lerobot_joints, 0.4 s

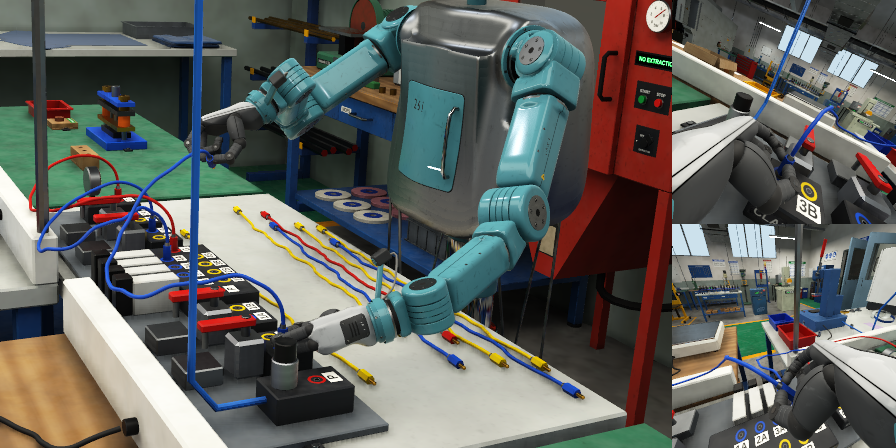R joints 59 5 -58 92 4 -86 113, 594 29 234, 43 51 -74, 77 -64 0, 2, tips 17 34 106, 19 57 107, 6 45 63. L joints 32 26 11 44 93 -40 -12, 625 410 65, 53 -75 -39, -82 -58 -1, 2, tips 20 -35 107, 20 -58 108, 6 -45 63. Torso joints 385. Base. Camera 1202 1636 633, -46 -85 -28, -89 46 6
{"right_j1.pos": 58.6, "right_j2.pos": 5.4, "right_j3.pos": -57.6, "right_j4.pos": 91.6, "right_j5.pos": 4.2, "right_j6.pos": -86.2, "right_j7.pos": 112.5, "right_grip.pos": 2, "right_thumb_x.pos": 17.2, "right_thumb_y.pos": 34.1, "right_thumb_z.pos": 106.0, "right_index_x.pos": 19.3, "right_index_y.pos": 57.2, "right_index_z.pos": 107.0, "right_middle_x.pos": 6.2, "right_middle_y.pos": 44.7, "right_middle_z.pos": 62.7, "left_j1.pos": 31.9, "left_j2.pos": 25.7, "left_j3.pos": 11.0, "left_j4.pos": 44.1, "left_j5.pos": 93.0, "left_j6.pos": -40.4, "left_j7.pos": -11.7, "left_grip.pos": 2, "left_thumb_x.pos": 20.0, "left_thumb_y.pos": -34.6, "left_thumb_z.pos": 106.7, "left_index_x.pos": 19.9, "left_index_y.pos": -58.1, "left_index_z.pos": 107.6, "left_middle_x.pos": 6.4, "left_middle_y.pos": -44.6, "left_middle_z.pos": 62.7, "t1.pos": 385.0, "forward.pos": 0.0, "left.pos": 0.0, "turn_left.pos": 0.0}

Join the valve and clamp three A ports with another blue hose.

{"right_j1.pos": 58.6, "right_j2.pos": 5.5, "right_j3.pos": -57.6, "right_j4.pos": 91.6, "right_j5.pos": 4.2, "right_j6.pos": -86.1, "right_j7.pos": 112.5, "right_grip.pos": 0, "right_thumb_x.pos": 18.5, "right_thumb_y.pos": 43.5, "right_thumb_z.pos": 101.1, "right_index_x.pos": 20.1, "right_index_y.pos": 48.3, "right_index_z.pos": 102.6, "right_middle_x.pos": 6.1, "right_middle_y.pos": 44.7, "right_middle_z.pos": 62.6, "left_j1.pos": 28.9, "left_j2.pos": 30.5, "left_j3.pos": 1.5, "left_j4.pos": 56.3, "left_j5.pos": 77.7, "left_j6.pos": -36.1, "left_j7.pos": 9.5, "left_grip.pos": 6, "left_thumb_x.pos": 20.1, "left_thumb_y.pos": -31.0, "left_thumb_z.pos": 107.1, "left_index_x.pos": 19.7, "left_index_y.pos": -60.7, "left_index_z.pos": 108.0, "left_middle_x.pos": 6.4, "left_middle_y.pos": -44.6, "left_middle_z.pos": 62.6, "t1.pos": 384.9, "forward.pos": 0.0, "left.pos": 0.2, "turn_left.pos": 0.0}
